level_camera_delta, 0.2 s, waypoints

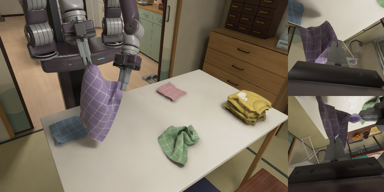R -177 271 597, 23 92 -33, 89 -7 44, 3. L -67 386 634, -17 81 -56, 87 -15 -48, 2. Base. Camera 1420, 2 56 83, 100 -4 0

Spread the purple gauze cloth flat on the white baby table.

R500503500496486503502 L508493507502503496501
